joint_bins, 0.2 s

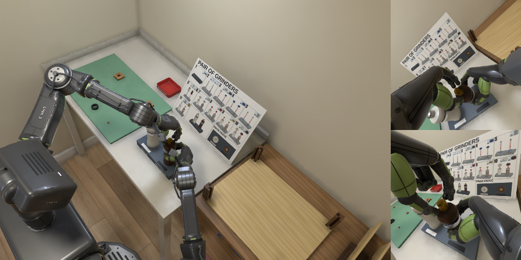R joints 51 20 -52 100 -129 52 -109, 519 94 109, -12 81 -57, 99 15 0, 41, tips 15 17 124, 24 73 125, 6 74 125, -10 43 56, -22 42 51. L joints 123 34 -113 106 80 -64 70, 518 100 184, 0 1 -100, -99 11 0, 28, tips 15 -25 125, 24 -69 125, 6 -68 125, -10 -40 65, -22 -39 59. Torso joints 322. Base. Camera 82 -447 1113, 46 44 -78, 75 -65 7

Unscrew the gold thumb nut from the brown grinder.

128 128 128 128 128 128 128 71 128 128 128 128 128 128 128 128 128 128 128 128 128 128 128 114 145 142 118 158 154 30 75 128 128 128 128 128 128 128 128 128 128 128 128 128 128 128 128 128 128 128
